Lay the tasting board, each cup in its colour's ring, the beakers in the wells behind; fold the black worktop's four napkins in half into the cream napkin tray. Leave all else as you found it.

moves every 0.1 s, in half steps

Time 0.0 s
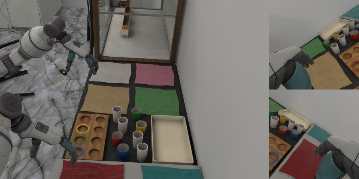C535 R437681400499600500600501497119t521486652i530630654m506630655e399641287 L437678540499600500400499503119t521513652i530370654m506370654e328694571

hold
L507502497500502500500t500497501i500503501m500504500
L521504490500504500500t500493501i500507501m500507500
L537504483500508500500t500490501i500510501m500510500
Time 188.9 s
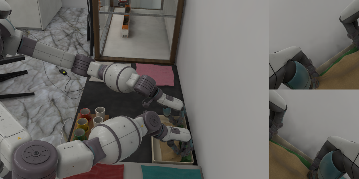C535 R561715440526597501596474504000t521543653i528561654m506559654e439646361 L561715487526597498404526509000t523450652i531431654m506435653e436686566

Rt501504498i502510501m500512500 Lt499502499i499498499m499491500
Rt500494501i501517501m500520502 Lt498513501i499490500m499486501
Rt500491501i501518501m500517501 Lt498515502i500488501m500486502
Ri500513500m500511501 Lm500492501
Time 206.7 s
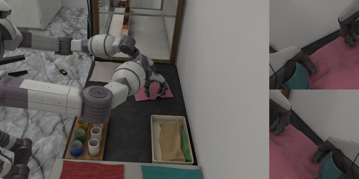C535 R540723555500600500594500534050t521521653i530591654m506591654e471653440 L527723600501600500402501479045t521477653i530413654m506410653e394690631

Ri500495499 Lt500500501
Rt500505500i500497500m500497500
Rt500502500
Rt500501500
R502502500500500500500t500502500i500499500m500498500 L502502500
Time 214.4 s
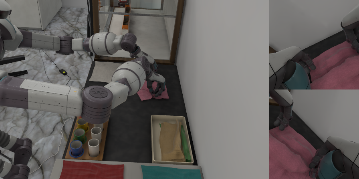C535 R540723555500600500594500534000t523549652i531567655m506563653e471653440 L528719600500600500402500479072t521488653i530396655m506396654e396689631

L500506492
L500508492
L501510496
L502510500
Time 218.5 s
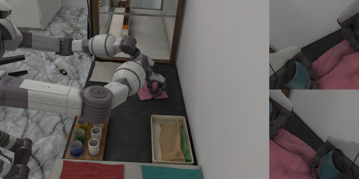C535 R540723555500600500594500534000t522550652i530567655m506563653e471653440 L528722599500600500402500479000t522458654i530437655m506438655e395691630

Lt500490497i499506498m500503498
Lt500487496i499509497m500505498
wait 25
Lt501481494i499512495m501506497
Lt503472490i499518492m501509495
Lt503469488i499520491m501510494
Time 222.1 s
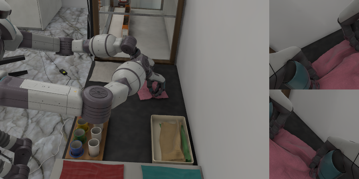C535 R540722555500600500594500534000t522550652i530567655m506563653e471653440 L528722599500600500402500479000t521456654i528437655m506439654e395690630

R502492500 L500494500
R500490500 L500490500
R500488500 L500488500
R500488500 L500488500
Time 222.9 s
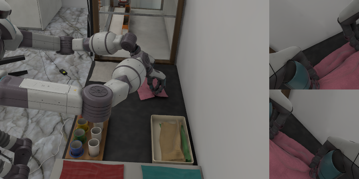C535 R540717555500600500594500534000t522550652i530567655m506563653e471651439 L528717599500600500402500479000t521456654i528437655m506439654e396689630

R500482500 L500482500e501488506
R500482500 L500482500
R500484500 L500484500
R500486500 L500486500
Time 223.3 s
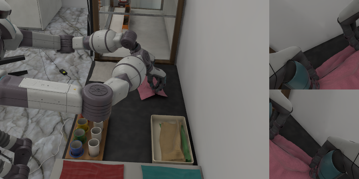C535 R540714555500600500594500534000t522550652i530567655m506563653e471649439 L528714599500600500402500479000t521456654i528437655m506439654e397687631

R500488500 L500488500
hold
R500498500 L500498500
hold
hold
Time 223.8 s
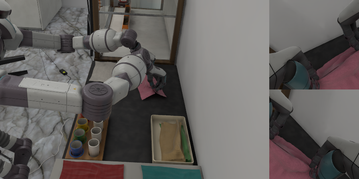C535 R540712555500600500594500534000t522550652i530567655m506563653e471648439 L528712599500600500402500479000t521456654i528437655m506439654e397686631

R500490498e502488498 L500492498
R499480496e501482494 L499482496
R499470492500502500500 L499470494
R496466491 L499464492500502500500
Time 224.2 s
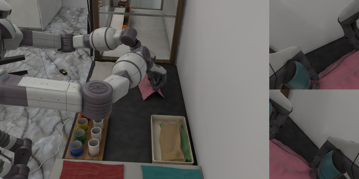C535 R540707554500600500594500534000t522550652i530567655m506563653e472645438 L528708598500600500402500479000t521456654i528437655m506439654e398685631

R493460487500502500500 L499458486
R492454481500502500500 L498452480500504500500
R490448469500504500500e501470471 L498448468500504500500
R488448459500506500500e499468462 L496448458500506500500
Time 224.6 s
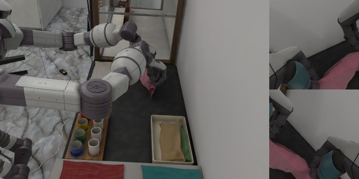C535 R538697549501600500595499531000t522550652i530567655m506563653e472641433 L527697593500600500402500482000t521456654i528437655m506439654e401682631

R485454450500508500500e495472454 L496452448500508500500e522480490
R483462440500510502500 L495462442500510500500e522482488
R482470436500510502500 L497472442500510500500
R482478434498510502500 L496480446500510502500
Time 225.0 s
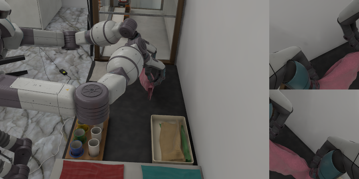C535 R534690536501600501597499525000t522550652i530567655m506563653e470636421 L526690581500600500401500489000t521456654i528437655m506439654e406679628

R484480436498510500500 L497480442500510502500
R484482434498510500500e485486442 L496480436498508500500
R483486432500508502500e482486438 L495484432498508500500
R483486430500508502500 L497486429500510500500
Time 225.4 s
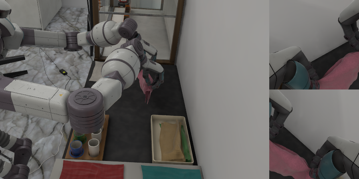C535 R530686522501600501598499518000t522550652i530567655m506563653e467634409 L526686567500600500400500496000t521456654i528437655m506439654e410678624

R485494430498508502500 L497492427500510500500
R485496430498508500500 L497496427500508500500
R485498430500508500500e477496443 L497500431500506500500
R485498432500508502500e475494442 L497500431500508500500
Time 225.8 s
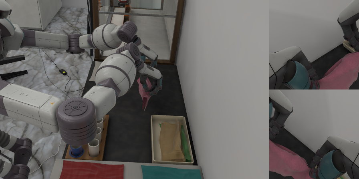C535 R527685507501600500599499512000t522550652i530567655m506563653e462634396 L525685552500600500400500501000t521456654i528437655m506439654e416679617

R487500433498508502500e474498446 L498500433500508500500e523498473
R488500435498506500500e474500450 L498498435500508500500
R489500443500506500500e475500454 L498500443498506500500
R489500451500506500500e479502461 L497500450498506500500
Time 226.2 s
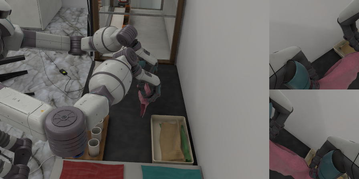C535 R524685494501600500600499507000t522550652i530567655m506563653e457634384 L524685539500600500400500507000t521456654i528437655m506439654e420679611

R492500459e479500465 L499500460
R493500465498504502500e482496471 L500500465500504500500
R495498472 L499500474
R494504481 L499504482
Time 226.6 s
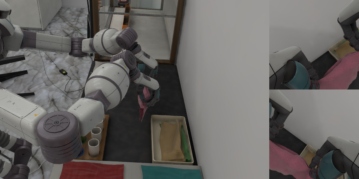C535 R523685487500600500600500505000t522550652i530567655m506563653e453634378 L524685532500600500400500509000t521456654i528437655m506439654e423679607

R499498492500502500500 L500498492
R500500498
hold
hold
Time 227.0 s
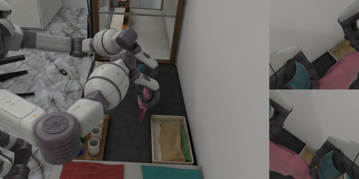C535 R523685486500600500600500504000t522550652i530567655m506563653e452634377 L524685531500600500400500509000t521456654i528437655m506439654e423679607

hold
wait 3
R499500492 L498500490
R498502480 L498502480
R496504470 L496504470
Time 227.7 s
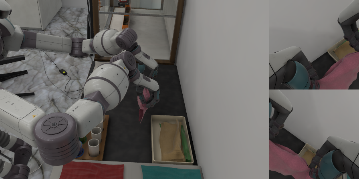C535 R522685484500600500600500504000t522550652i530567655m506563653e451634376 L524685529500600500400500509000t521456654i528437655m506439654e424679605

R497506464 L496504466
R497506460 L497506460
R496506456 L496506456
R495506450e468500459 L495508450
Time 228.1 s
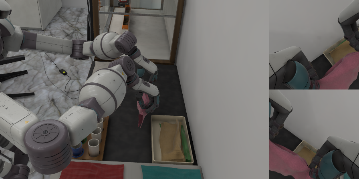C535 R522686476500600500600500504000t522550652i530567655m506563653e447635369 L523687521500600500400500509000t521456654i528437655m506439654e426680601

R494508444e466498460 L494506446
R493508442e464500458 L493508440
R493510442e461504456 L493508440
R495508442e459504457 L495508440
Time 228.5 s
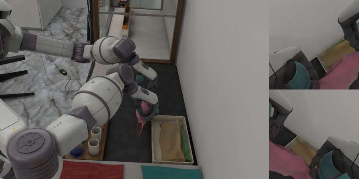C535 R520688464500600500600500504000t522550652i530567655m506563653e439635360 L522688509500600500400500509000t521456654i528437655m506439654e430681593

R495508440e460502461 L495508442
R497510442 L497512442500502500500e515498463
R504516444 L501516443
R513520449 L513520449
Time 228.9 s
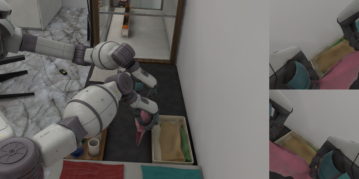C535 R520690451500600500600500504000t522550652i530567655m506563653e431635353 L521690496500600500400500510000t521456654i528437655m506439654e433681585

R522532453 L520532454
R534532463 L532534464
R542532472500500498500 L540532472500500498500
R548528483499500496500 L548528483499500496500
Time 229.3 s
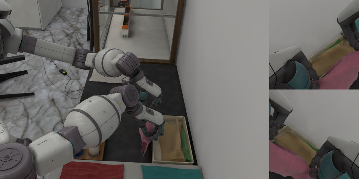C535 R526697443500600500600500504000t522550652i530567655m506563653e428638351 L528697488500600500400500510000t521456654i528437655m506439654e435682577

R551524490501500494500 L551524490499500494500
R552522496501500494500 L554522496499500492500e507494482
R553522498501500494500 L555520498499500492500e507492484
R555518500500500492500 L555520502499500492500
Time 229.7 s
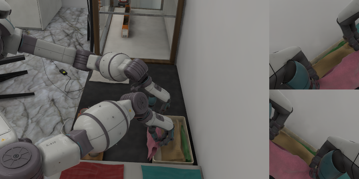C535 R538702442503600500600497504000t522550652i530567655m506563653e432640354 L539702486503600500401503510000t521456654i528437655m506439654e437681572

R555520498500500490500 L555520502498500490500
R553520498499500486500e517510517 L555518500499500486500
R551518499501500486500e512506512 L553516500499500484500
R547514499501500486500 L547516499499500484500
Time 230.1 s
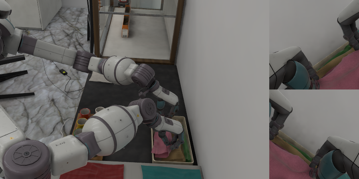C535 R549706441511599501599489504000t522550652i530567655m506563653e436642358 L551706486511599499401511510000t521456654i528437655m506439654e438681568

R543514500501500486500 L543514500497500486500
R536514499501500486500 L536512499497500486500
R532512498500500488500 L533510500497500486500
R526510499500500490500 L527510501500500488500
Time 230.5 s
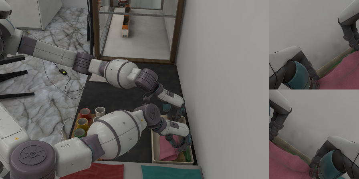C535 R558709441520598501598480504000t522550652i530567655m506562653e438645360 L560709486520598498403520510000t521456654i528437655m506439654e438683565

R521506502500500490500 L523508502500500490500
R514508499 L516506501
R512506498501500496500 L510504500499500496500
R506502499501500496500 L506500499499500496500
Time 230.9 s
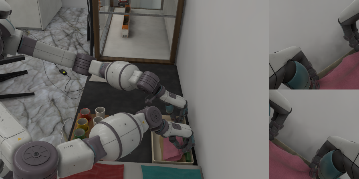C535 R562710441525597501597475504000t522550652i530567655m506562653e439647361 L564710486525597498404525510000t521456654i528437655m506439654e438683564

Le501496504
R500498500
hold
hold
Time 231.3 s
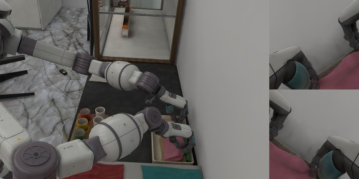C535 R562710441526596501596474504000t522550652i530567655m506562653e439647361 L564710486526597498404526510000t521456654i528437655m506439654e438683564

hold
hold
Rt502521491i499483493m500496498 Lt503472489i500519492m501508496
Rt501510496i500493497m500503500 Lt502484494i501507497m500498498
Rt500494500i500507499m500513501 Lt499501498i498489501m500489499
